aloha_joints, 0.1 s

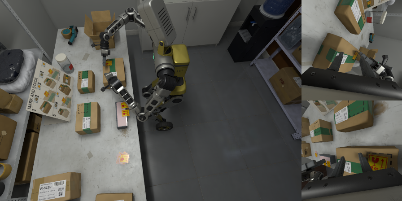R joints 99 50 -105 98 115 -49 29, 500 -121 161, 18 57 -80, 22 -82 -53, 41. L joints 31 21 -22 120 56 -81 78, 459 39 187, 42 -70 -57, 27 -51 82, 50. Torso joints 339. Base. Camera 222 758 1138, -7 -47 -88, -100 8 3
[0.541, 0.374, -0.392, 2.101, 0.979, -1.422, 1.359, 0.46, 1.732, 0.865, -1.834, 1.712, 2.002, -0.855, 0.501, 0.37, 0.339, 0.000, 0.000, 0.000]

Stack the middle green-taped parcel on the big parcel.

[0.584, 0.463, -0.361, 2.051, 1.064, -1.432, 1.180, 0.53, 1.721, 0.834, -1.818, 1.713, 1.966, -0.789, 0.523, 0.45, 0.339, 0.000, 0.000, 0.000]
